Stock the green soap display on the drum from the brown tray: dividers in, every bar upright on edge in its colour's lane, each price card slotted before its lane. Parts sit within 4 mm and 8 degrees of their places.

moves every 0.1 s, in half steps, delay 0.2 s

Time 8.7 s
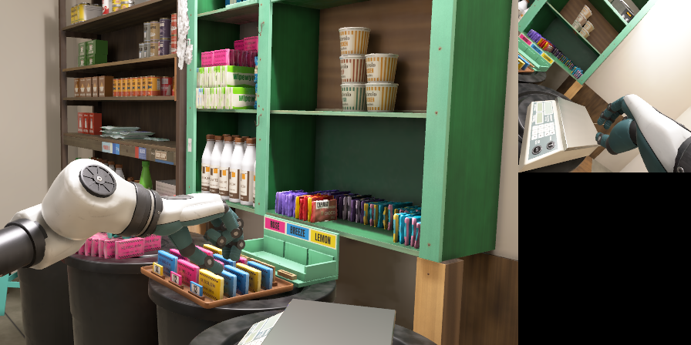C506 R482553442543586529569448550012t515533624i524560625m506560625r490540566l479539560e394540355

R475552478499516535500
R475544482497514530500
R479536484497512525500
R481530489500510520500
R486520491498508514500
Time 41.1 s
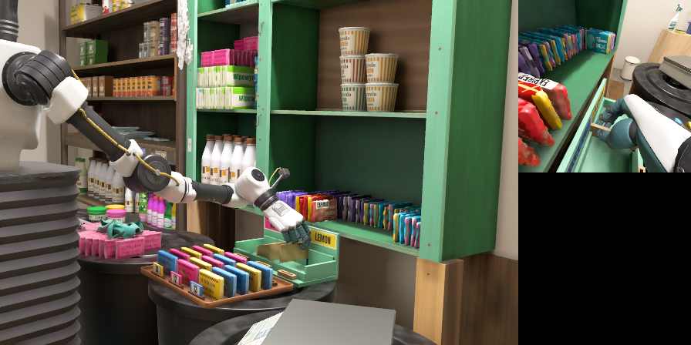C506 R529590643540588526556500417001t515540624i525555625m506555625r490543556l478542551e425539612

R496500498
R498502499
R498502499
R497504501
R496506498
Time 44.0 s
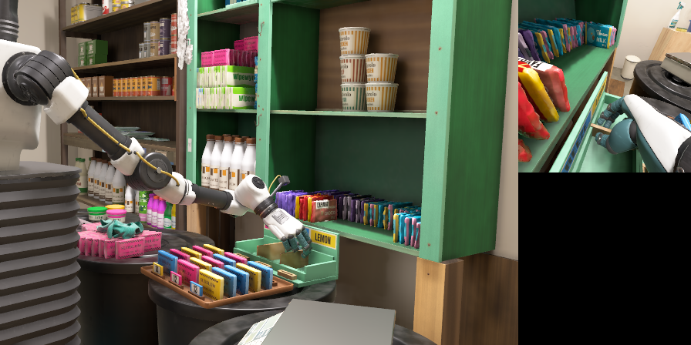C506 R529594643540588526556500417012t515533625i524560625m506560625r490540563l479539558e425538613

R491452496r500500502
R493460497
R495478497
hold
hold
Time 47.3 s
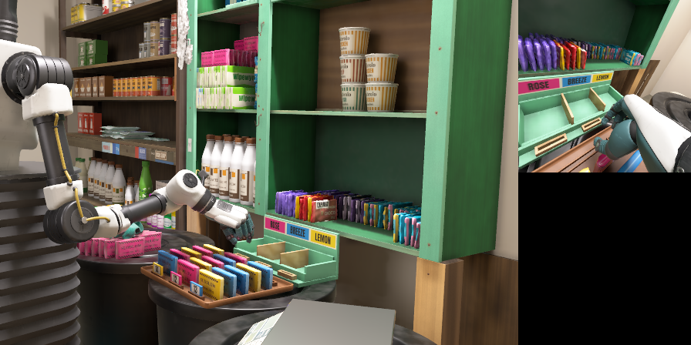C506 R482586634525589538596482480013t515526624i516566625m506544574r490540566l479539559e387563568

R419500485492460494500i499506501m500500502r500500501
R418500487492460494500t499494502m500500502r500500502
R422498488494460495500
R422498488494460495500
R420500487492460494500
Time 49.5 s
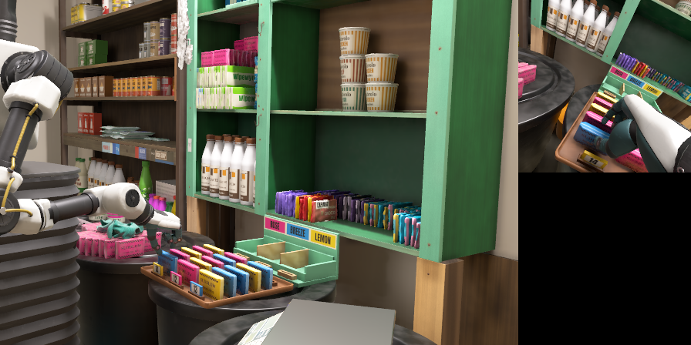C506 R436590626506593535578474557014t515526625i515567625m506544574r490540566l478539560e359552537

R501510503
R501518503
R501520503t501507499i500496500
R500520500
R501512503t500506500i500496500
R499506502t500503500i500496500
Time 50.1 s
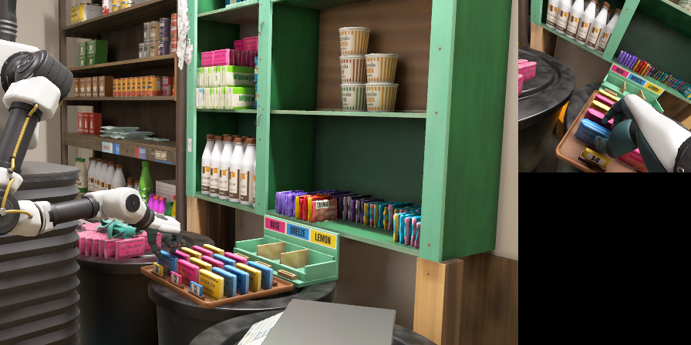C506 R436594626506593535578474557010t515529624i515565625m506544574r490540566l478539560e359552539

Rt500499500i500499500
Rt501504498i501494498m500500499r500500499l501500499
Rt501510497i502489496m500500497r500500497l501500497
Rt501513496i502487496
R499496502m500500497r500500497l501500497
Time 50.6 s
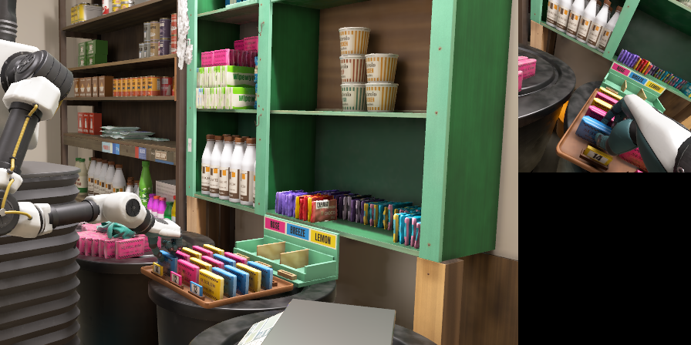C506 R436596626506593535578474557006t516532624i516562625m506544574r490540566l479539559e358552539

R501484503t501513496m500500497r500500497l501500497
R501466503m500500497r500500497
R504436502m500500497r500500497l500500498
R509416504m500500497r500500497l500500498
R530420512
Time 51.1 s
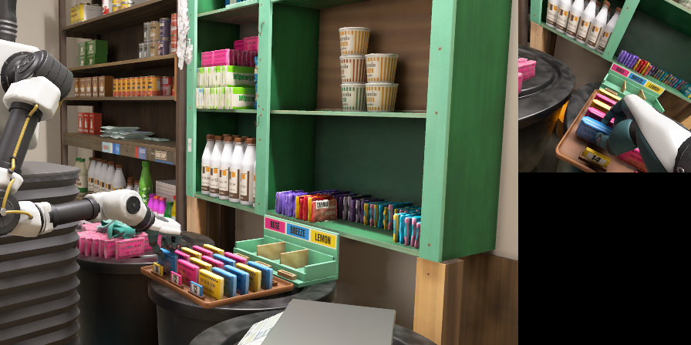C506 R437592626506593535578474557005t515533624i516561625m506544569r490540561l479539555e360552537

R553438518501500498500m500500497r500501498l500501498
R580464526503500495500
R599484533503500493500
R609496537505500494500m500501498r499501499l500501499
R610498538505500494500
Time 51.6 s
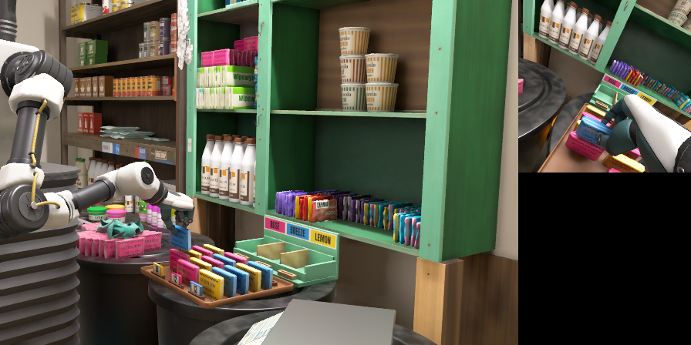C506 R450577630508593536577472557005t515533624i516561625m506544565r490541558l479540552e384550534

R610498538503500493500
R613498537503500493500t502513496r500501499l500501499
R611496536505500494500
R614496535505502494500
R613496537503502493500
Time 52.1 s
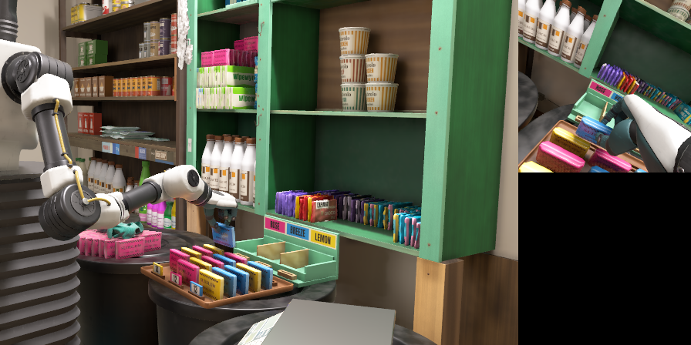C506 R478577639512591539575466556005t515533624i516561625m506545563r490542556l478542551e404552548

R611498536503500493500
R607498536504500491500
R599500533503500493500
R580504528503502495500
R559508520503500495500
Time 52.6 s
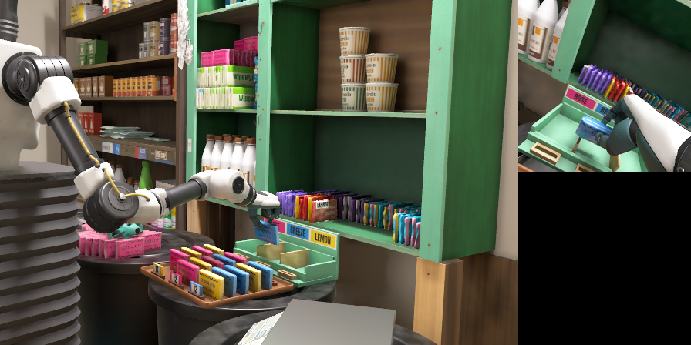C506 R510577649517589543574459554005t515533624i516561625m506545563r490542556l478542551e419550568

R530510512502500496500
R511504505
R499498502
hold
hold
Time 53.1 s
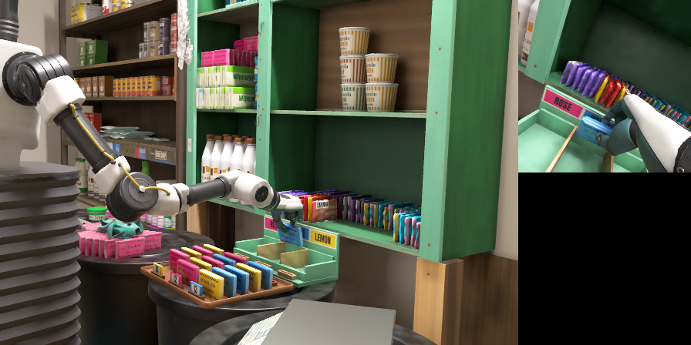C506 R519580652519588544573457554005t516533624i516561625m506545563r490542556l478542551e423548576

hold
hold
hold
R496494498
R495494497
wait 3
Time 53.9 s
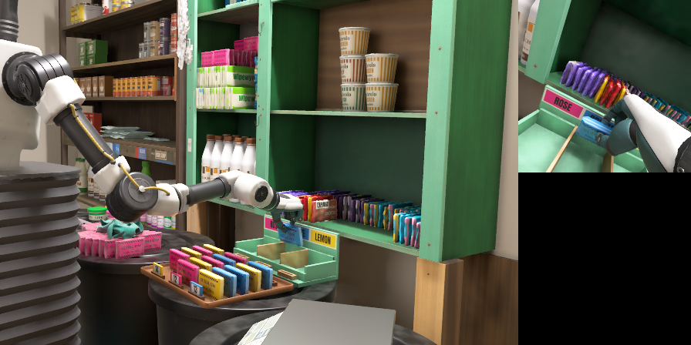C506 R519579652519588544573457554005t516533624i516561625m506545563r490542556l478542551e423548576

R496498498501504498500
R495502497501506498500
R495510497
R497518501
R501530503
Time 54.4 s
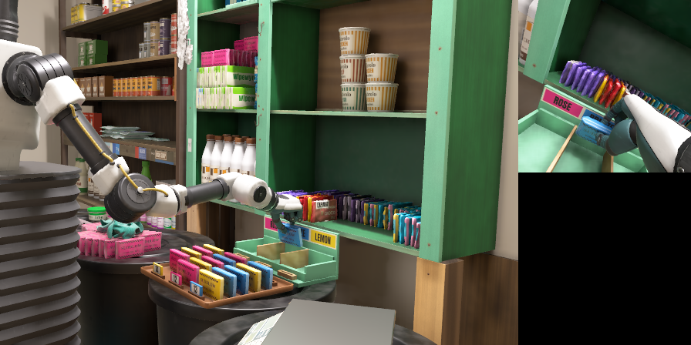C506 R518580652521587544574457552005t516533624i516561625m506545563r490542556l478542551e422549576

R503538503t503514496i501490497r500501500
R503540503
R503536503t502510497i501492498
R501526503t500503499i501497499
R500516500t499498500i501500500r500499500
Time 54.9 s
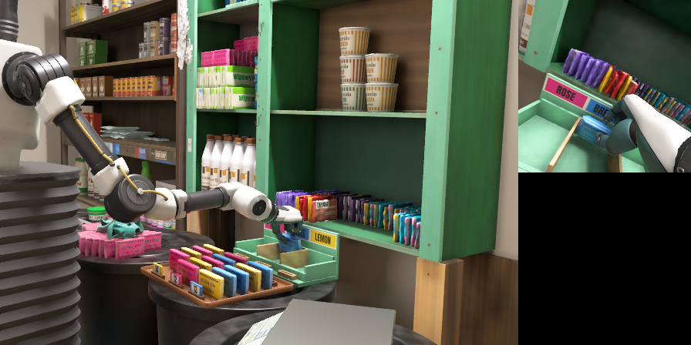C506 R519590652521587544574457551005t517533624i516562625m507545563r490543556l478542551e422550580

R497504501t499497500i500502500
Ri500501500
R496490500
R496482498
R498474499t500499500m500499503r500499502l500499502
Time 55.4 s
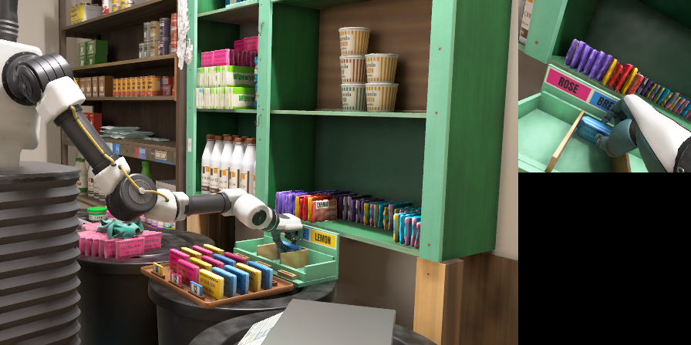C506 R520593653521587544574457551009t516530624i516564625m506545563r490542556l478542551e422549582

R498470499t499497500i499503500m500499507r500499504l500499503
R493462497m500498507l501498506
R485458493t499497500m500500504r500499506l500499504
R469468490m500500502l500500502
R451484486499500502500m500500502r500500504l500500502
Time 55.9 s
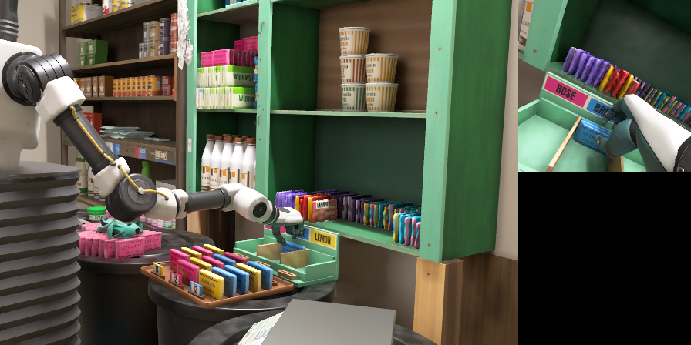C506 R519587652521587544574457551012t515527624i515567625m507543570r490541560l478540555e421550578

R423496480496500505500m500500502r500500502
R403498475495498506500m500500502r500500502
R392502472495498506500m500500502l500500501
R388502471497498507500m500500502
R386502470497498507500l501500501
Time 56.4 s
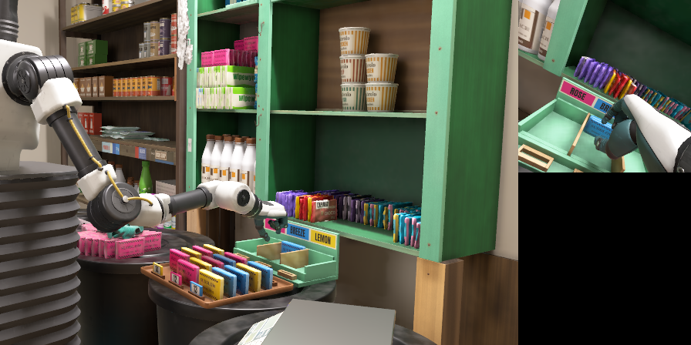C506 R502584647518589541575460553014t515526624i515567625m507543572r490540565l478540558e410555564

R384502469497498507500l501499501
R384502471495500506500
R384502471497498507500
R385502471497498507500
R386504470496498509500
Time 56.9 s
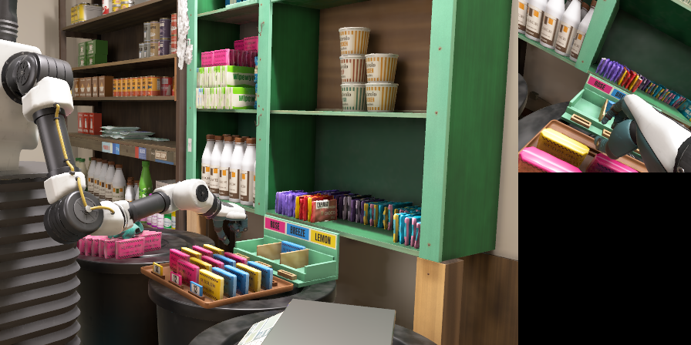C506 R474585639513592538577466554014t515526624i515567625m507543574r490540566l479539559e392556548

R394506473494498508500
R405508476495498506500
R431514483
R455518488498500504500
R478514496
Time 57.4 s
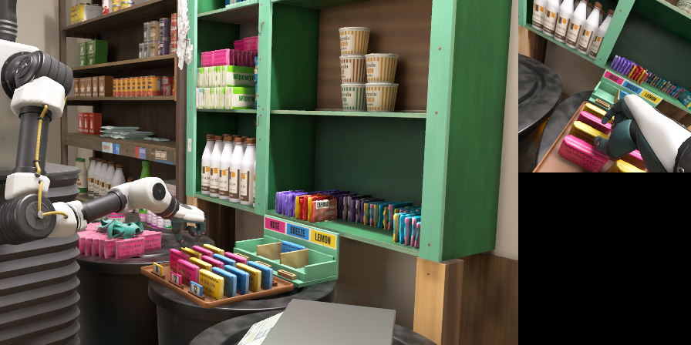C506 R447587632507593535578473556014t515526624i515567625m507543574r490540566l479539559e370556542

hold
R499500502
hold
hold
hold
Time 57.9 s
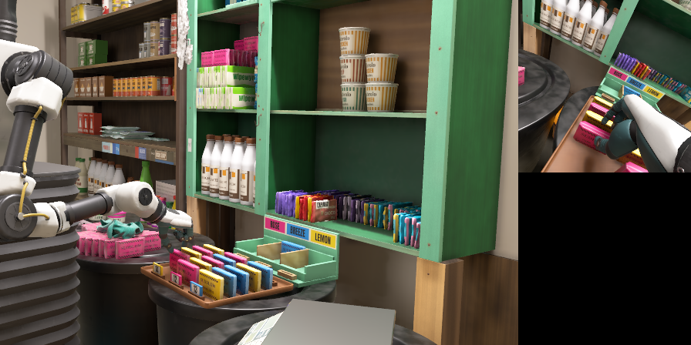C506 R443590631506594535578474556014t515526624i515567625m507543574r490540566l479539559e366556543

hold
hold
R501498503
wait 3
R499504502
R499510502
R501518503500498500500
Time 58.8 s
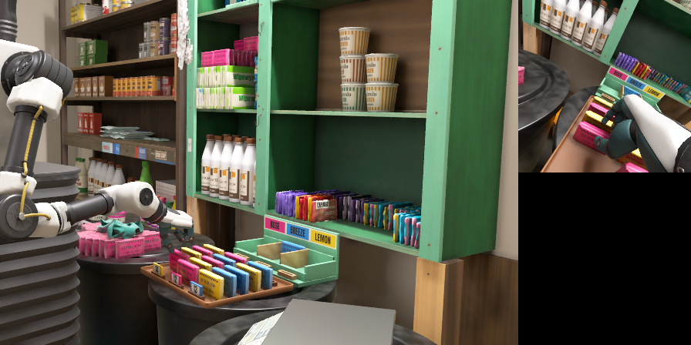C506 R444590631506594535578474556014t515526624i515567625m507543574r490540566l479539559e366556543

R501520503t500504500i500495500
R501520503
R499512502t500504500i500495500
R499506502t500503500i500495500
Rt500503500i501495500
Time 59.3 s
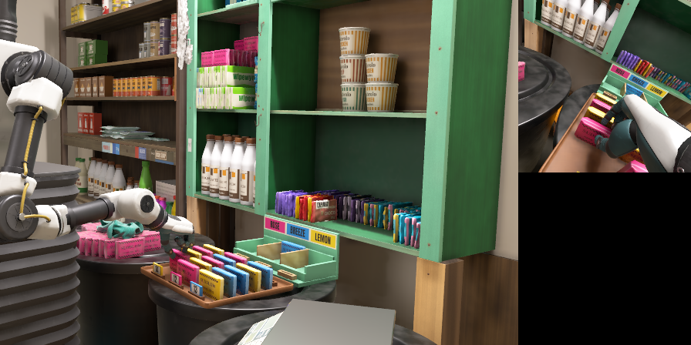C506 R444595631506594535578474557008t515530624i515563626m507543574r490540566l479539559e366556544

Rt500501500i500497499
Rt500506498i501492497m500501499r500500499l500500499
Rt501511496i502488495m500500497r500500497l500500497
R499496502t501514496i502487496l501500497
R499484502i502488496m500500497r500500497
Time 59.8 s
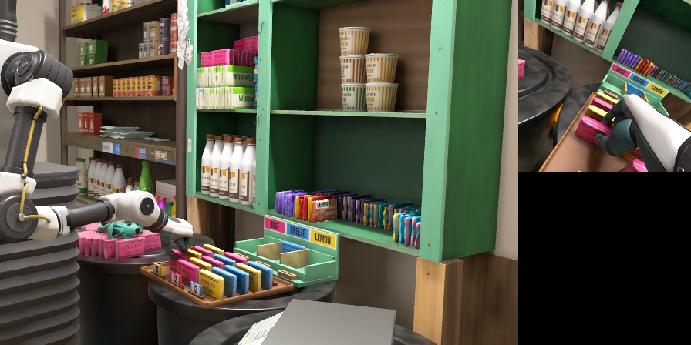C506 R444596631506594535578474557006t515531624i516560625m507544573r490540565l479539559e366556544

R499464502m500500497r500500497l501501498
R499436502m500500497l500500498
R501414503m500500497r500500497l500500498
R511416509m500500497r500500497l500500498
R524434520501500498500
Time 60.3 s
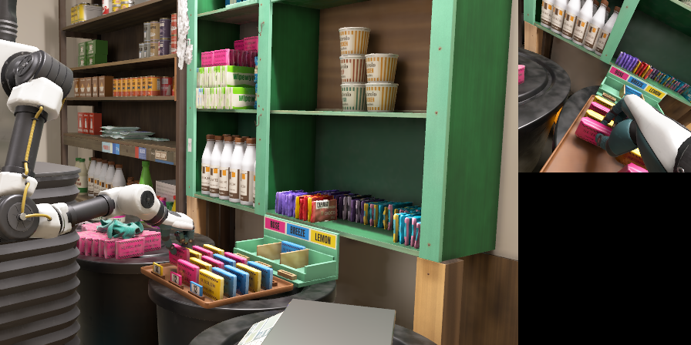C506 R444587631506594535578474557005t515531624i516559625m507543568r491540561l479539555e369555542

R548462535502500496500t502514496m500500497r500501498l500501498
R569482551503500495500
R586496562505500494500
R592500569505500494500m500501498r499501499l500501499
R596500568506500492500
